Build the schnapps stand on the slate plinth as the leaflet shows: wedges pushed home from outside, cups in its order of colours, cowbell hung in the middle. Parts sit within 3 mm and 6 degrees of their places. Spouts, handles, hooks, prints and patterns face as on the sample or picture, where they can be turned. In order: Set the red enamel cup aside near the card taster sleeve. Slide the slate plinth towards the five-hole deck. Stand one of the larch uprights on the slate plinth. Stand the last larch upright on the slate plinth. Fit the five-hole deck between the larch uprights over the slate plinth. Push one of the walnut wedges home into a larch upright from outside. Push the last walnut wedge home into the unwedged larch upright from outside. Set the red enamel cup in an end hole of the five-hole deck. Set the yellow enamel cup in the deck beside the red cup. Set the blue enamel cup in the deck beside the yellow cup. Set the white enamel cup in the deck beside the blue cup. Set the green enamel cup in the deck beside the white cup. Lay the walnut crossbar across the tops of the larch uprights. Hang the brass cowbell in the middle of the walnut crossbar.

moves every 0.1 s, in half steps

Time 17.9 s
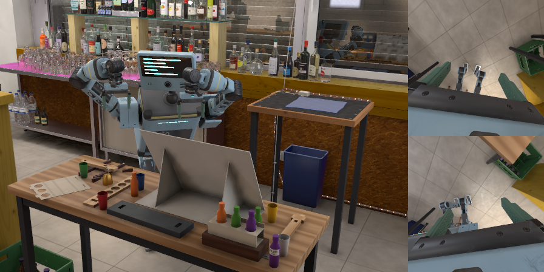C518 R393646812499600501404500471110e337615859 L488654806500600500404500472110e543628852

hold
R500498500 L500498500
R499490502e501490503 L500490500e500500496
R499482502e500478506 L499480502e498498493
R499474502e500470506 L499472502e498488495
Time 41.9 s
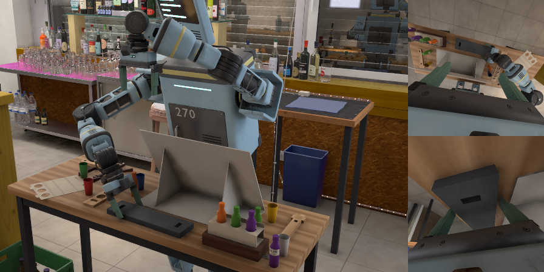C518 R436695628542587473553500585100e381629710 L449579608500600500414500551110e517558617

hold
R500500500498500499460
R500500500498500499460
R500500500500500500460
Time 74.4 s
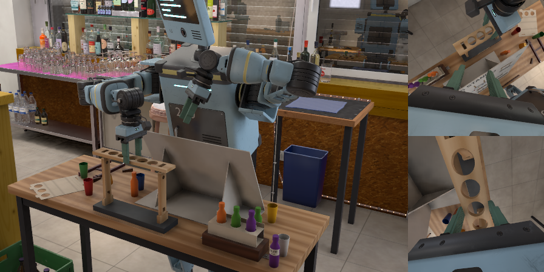C518 R440642623500600501448500414054e392595683 L484606624459591490475499597050e579566606

R498512499
R500516500
R500524500
R500530500
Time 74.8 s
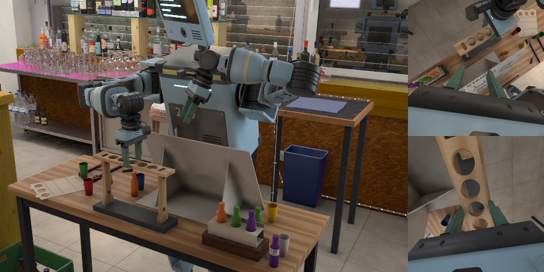C518 R439647623500600501448500415054e392597683 L484606624459591490475499597050e579566606

R499540502
R499550502
R500566500e499528504
R501578498e501534503
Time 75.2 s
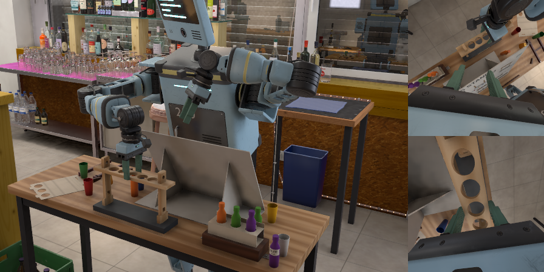C518 R439660623500600501448500415054e392603684 L484606624459591490475499597050e579566606

R502586501e503542503
R502586501498500499500e505542504
R500576500
R500562500
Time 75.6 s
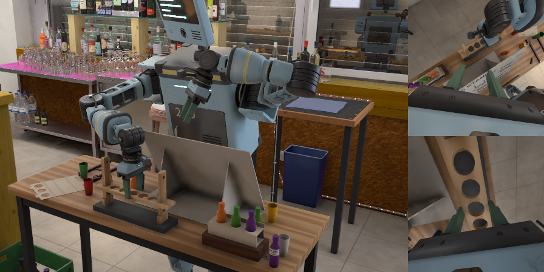C518 R439677623500600500448500415054e393612684 L484606624459591490475499597050e579566606

R500548500
R500536500
R500522500
R500512500
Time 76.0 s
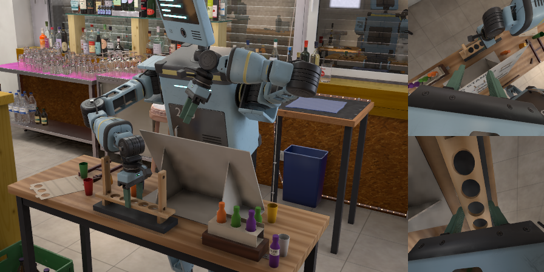C518 R439684623500600500448500415054e395616685 L484606624459591490475499597050e579566606

R502506501
hold
hold
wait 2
R500504500500500500518
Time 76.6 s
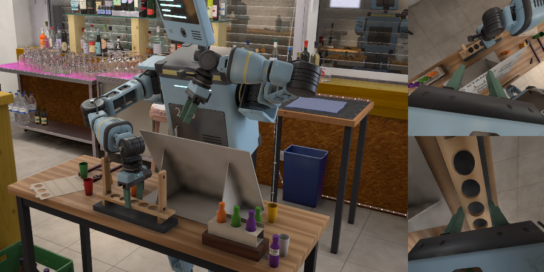C518 R439684623500600500448500415054e395616685 L484606624459591490475499597050e579566606

hold
hold
hold
R500492500
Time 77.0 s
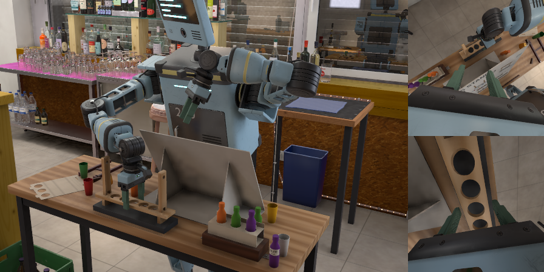C518 R440685623500600500448500415072e395617685 L484606624459591490475499597050e579566606

R502478501
R499460504501498498500
R492444510503492499500
R483434521506476496500
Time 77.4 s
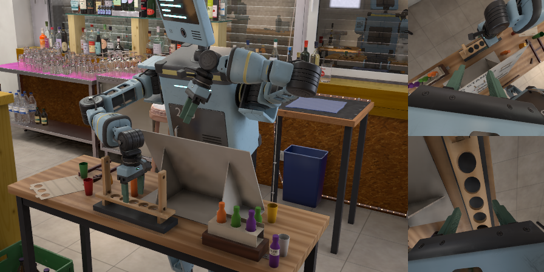C518 R439676624501600501450501413072e393613685 L484606624459591490475499597050e579566606

R473428535510456491500
R467428541513442488460e467458524
R467434541515434484460e472462521
R468438539514430482461
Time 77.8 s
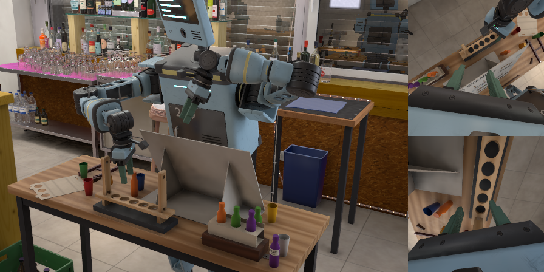C518 R433663631506599509482510402059e386605690 L484606624459591490475499597050e579566606

R465438540512430479500
R461440538511432477500
R458442537511430472500e483478521
R456446534509430471500e484464519
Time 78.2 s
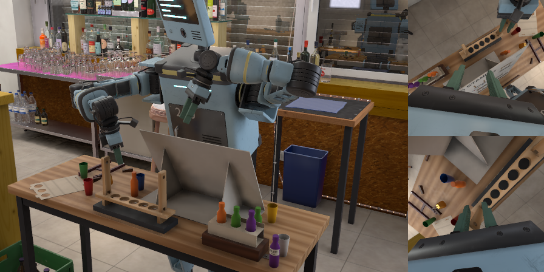C518 R424648641515595526543517411027e381600696 L484606624459591490475499597050e579566606

R453450531506432468500e486448520
R450454528506438468500e488444519
R445454526503444471500e491448518
R451468520502460477500e494462515
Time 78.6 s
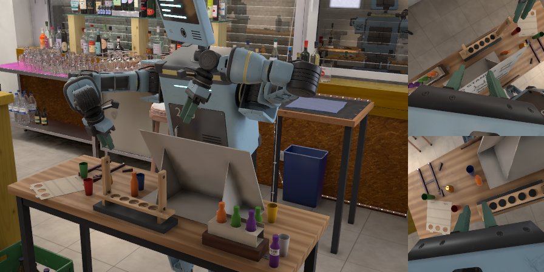C518 R413637647522590538581505442027e379589700 L484606624459591490475499597050e579566606

R461474512501478487500e497464512
R476486506500490496500e500476506
hold
hold
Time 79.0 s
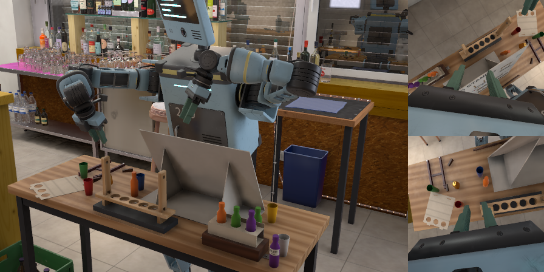C518 R407633649523588541587500451027e378584702 L484606624459591490475499597050e579566606

hold
hold
B499499500
B496495500
B492489500
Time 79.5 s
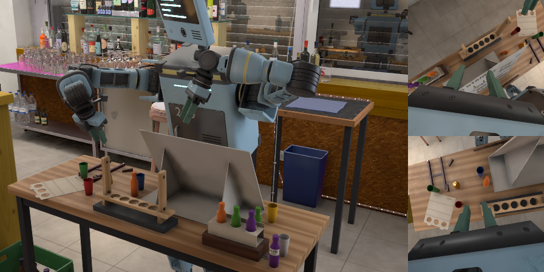C518 R407634650523588541587500451027e378584703 L484606625459591490475499597050e579566607

B488483500
B484478500
B480473500
B478470500
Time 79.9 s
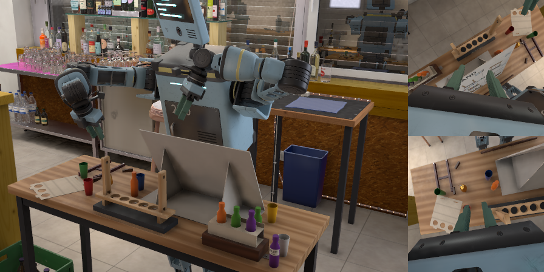C518 R403634660523588541587500451027e373584713 L479606636459591490475499597050e574566617

B477468499
B475466499
B474465500
B475465500
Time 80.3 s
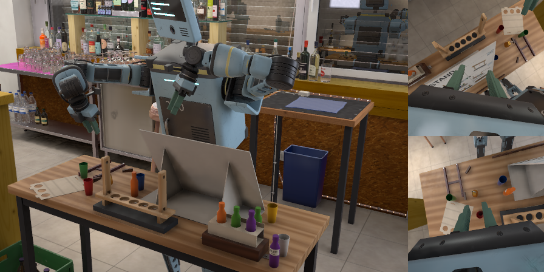C518 R394634680523588541587500451027e366584730 L471606655459591490475499597050e567566634

B476466500
B477468500
B479471500
B482476499
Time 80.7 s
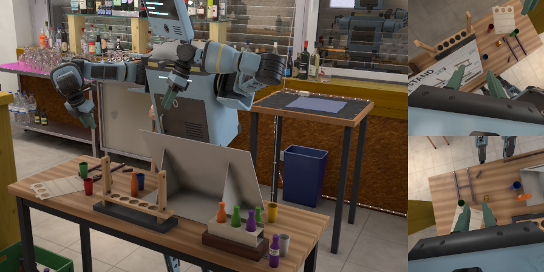C518 R387634696523588541587500451027e359584746 L464606671459591490475500597050e560566650

B485480500
B489485500
B493491500
hold
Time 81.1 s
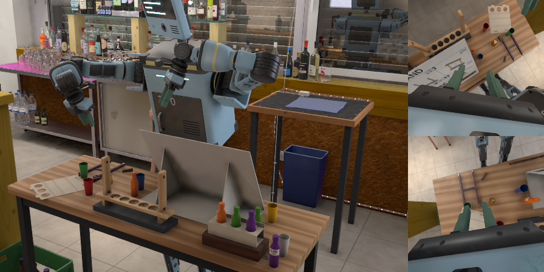C518 R385634702523588541587500450027e356584754 L461606677459591490475500597050e556565658

hold
hold
hold
hold
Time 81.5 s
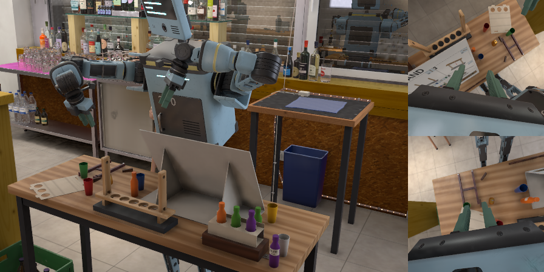C518 R385634701523588541587500450027e356584754 L461606676459591490475499597050e557566658

hold
hold
hold
R500512500 L493510506
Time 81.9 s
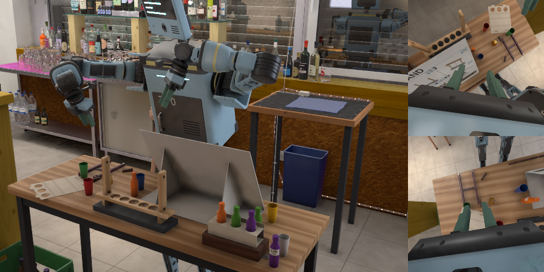C518 R385634702523588541587500450027e356584754 L461606677459590490475499597050e557566658

R500530500 L485522516
R501558498 L471542530
R501582498 L459560540
R501602498e501544492 L451576549
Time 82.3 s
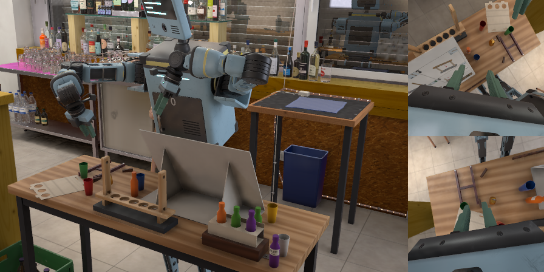C518 R385645701523588541587500451027e355590754 L456615682459591490475500597050e548566656

R503612499e504546489 L446582556500502500477
R503614499e509552488 L448584561
R503612499e511556487 L451584560500502500500
R501606498e513554488 L450588562
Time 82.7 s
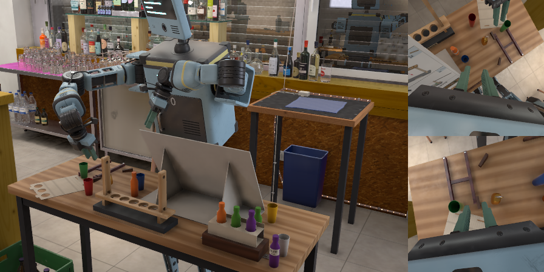C518 R386673701523588541587500451027e357601751 L443636697460591490476500597027e526570654

R500594500e513548488 L452590563501502498500
R500564500 L454588563
R500540500500500500500 L456588562500502500500
R500518500 L456588562
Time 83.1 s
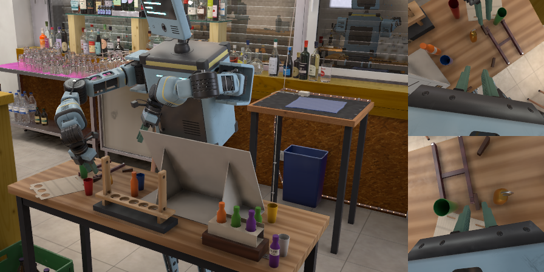C518 R386686701523588541587500451027e360609749 L432656711460591490477501597027e502582657

L456588562500502500500
L456588562
L459590561501502498500
L464584553
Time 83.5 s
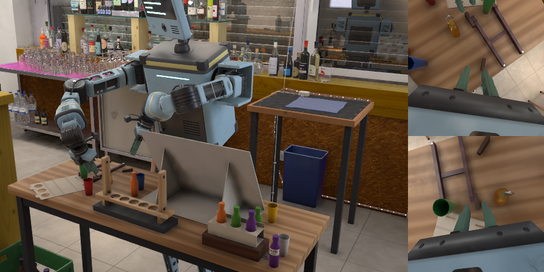C518 R386686701523588541587500451027e360610749 L424673722461592490479501598027e484597666

L470576544
L481554527
L490534513
L496516505
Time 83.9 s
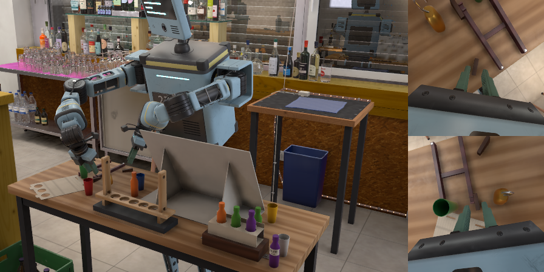C518 R386686701523588541587500451027e360610749 L419686729461592490479501598027e478607673

hold
hold
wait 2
R500508500 L501508498
R501518498500502500500 L501518498
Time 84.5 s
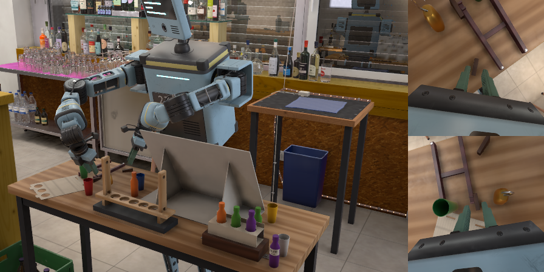C518 R386686701523588541587500450027e360610749 L419687729461592490479501598027e478608673

R503534499 L501532498
R502540501 L499540497502502501500
R500536500 L500536500
R499522497 L500522500
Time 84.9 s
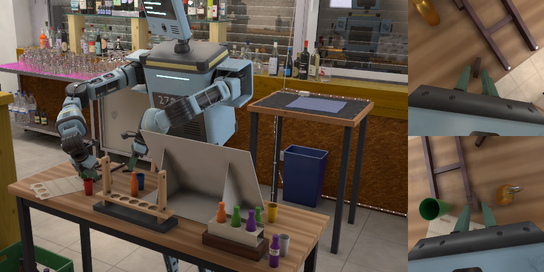C518 R386694701524588541586500450027e362615748 L419695729461592491480501598027e478612674

R500512500 L501512503
L500504500
hold
R500500500500500500473 L500500500500500500473
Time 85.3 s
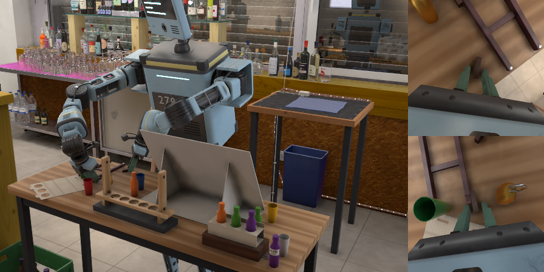C518 R386695701524588541586500450027e362616748 L419696729461592491480501598027e478613674

L500500500
hold
hold
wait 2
R499498497
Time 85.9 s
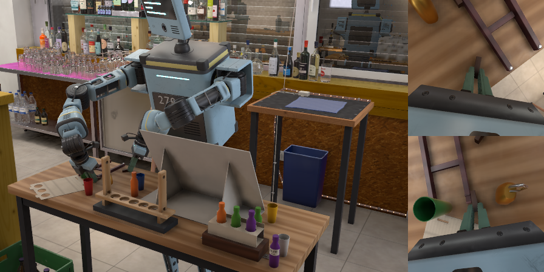C518 R386695701524588541586500450010e362616748 L419696729461592492480501598010e478613674

R498498495
R496500494
R496500494
R498500495
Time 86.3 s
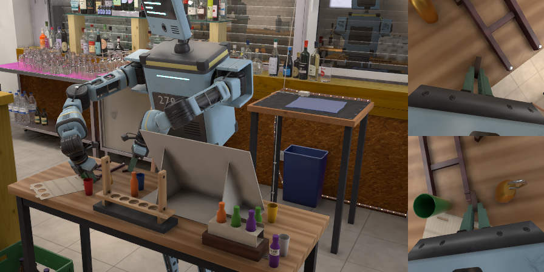C518 R385695700524588541586500450010e363616747 L419696729461592492480501598010e478613674

R499500497500500500510
R500500500500500500508
R500500500
hold
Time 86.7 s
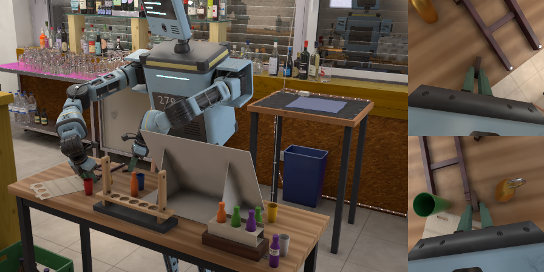C518 R385695700524588541586500450018e363616747 L419696729461592492480501598010e478613674

hold
R502500501
R503500503
R503500508
R503500508
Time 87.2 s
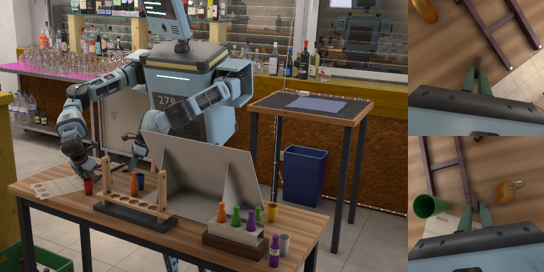C518 R385695700524588541586500450018e363616748 L419696729461592492480501598010e478613674

hold
R501500503
R502500501500500500482e499492497
R500500500
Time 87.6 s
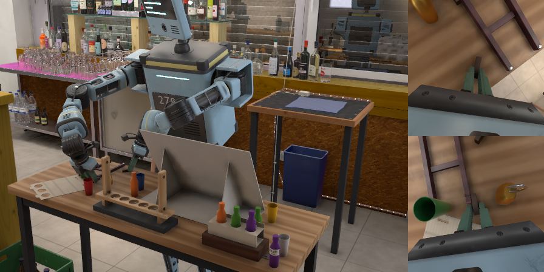C518 R386695701524588541586500450017e362615748 L419696729461592492480501598010e478613674

hold
hold
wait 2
R500486500 L501488498500498500500
R500470500 L506472491502494501500
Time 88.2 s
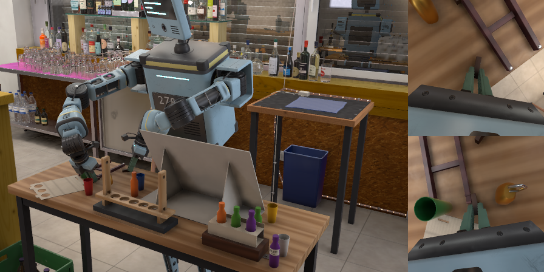C518 R386695701524588541586500450010e362614748 L419696729461592491480501598010e478613674

R497454501499506502500 L516456476508482501500
R496446500499516504500 L524448460516466502500
R494450500494540509500 L529444453525450503500
R493462497491562512500e463468550 L529448453531440504500
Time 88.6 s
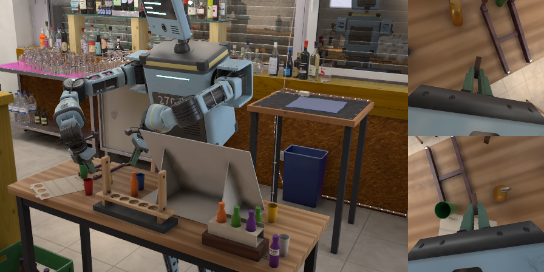C518 R385684701526590535578502437010e357608753 L424684721461592493456489589010e487609666

R491472496491574512500e465472557 L528454457533434504500
R491476496492580510500e468480560 L526460461533430504500
R491480496492584503500e468486565 L523464464535428503500
R488482497494584500500e472488566 L523466464536426501500e556516477
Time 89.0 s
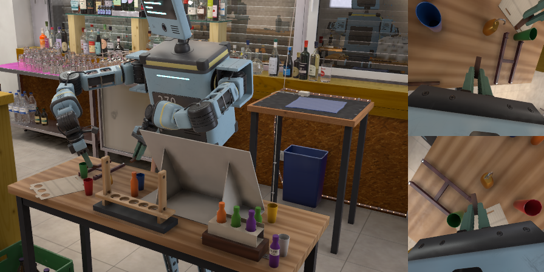C518 R384679700532594514536501407010e350603766 L429676714461592495423470556010e502612658

R488484497496582494500e477492564 L522468466536428501500e552512482
R487482495495582490500e481492564 L519466467536428501500
R484482496497578486500e485496561 L522466466536426501500
R484480498498566484500e488496553 L522466466535428499500
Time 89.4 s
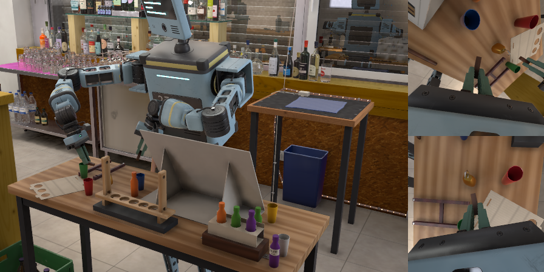C518 R380674699538591485468498405010e345602780 L435667705461592499408461490010e514615655

R482482502499544487500 L521468468535428499500
R484482502498524493500 L521468468535426499500
R489488500 L522466466536426497500
L522468466536428497500
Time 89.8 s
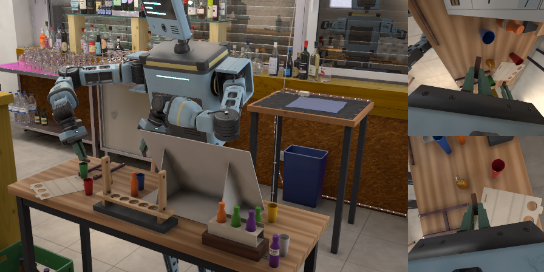C518 R377671700540588475447500415010e344601786 L440660698462592503430473434010e524618653

R500500500 L522466466534426496500
L522466466535426494500
L522466466536426495500e536494497
L521468468535428494500e536490497
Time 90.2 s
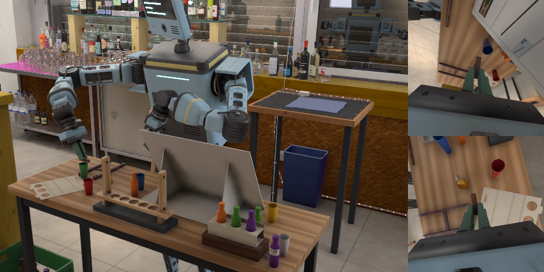C518 R377671700540588476448500415010e344601786 L445652691462592506477497403010e532618653

L521466468535428492500
L521466468535426492500
L523468468533426492500
L521468468533428492500
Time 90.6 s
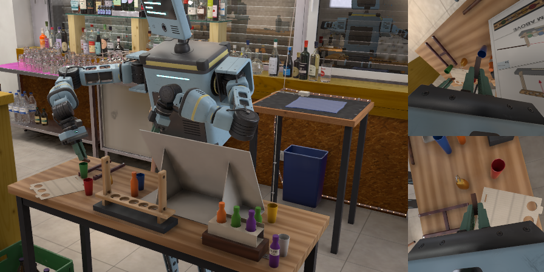C518 R377671700540588476448500415010e344601786 L450645683463592510533523408010e539616652

L521466468534428490500
L521466468534426490500
L519466469534426490500
L519468469535426488500
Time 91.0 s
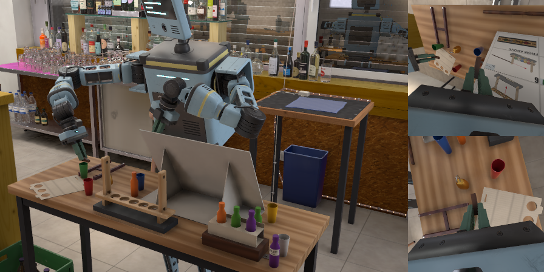C518 R377671700540588476448500415010e344601786 L454637676463592513577538448010e544614652

L519468467533426487500e520478497
L519468467533426487500e520476497
L518466466533426487500
L518466466534428485500
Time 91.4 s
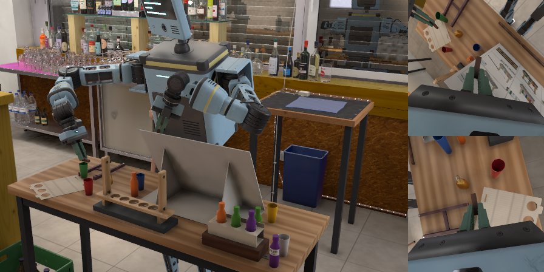C518 R377671700540589476448500415010e344601786 L458631670464592516593536499010e549610652

L516464464534428485500
L516464459532428485500
L516460453532430485500
L515460446530434484500
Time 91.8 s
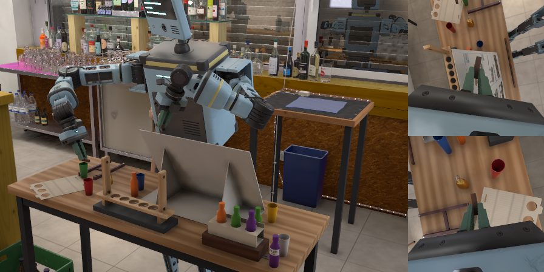C518 R377671700540588476448500415010e344601786 L462622660465592520577516561010e551605651

L508460436524444488500
L500464434519458490500
L495476447511476494500
L492490467503490497500
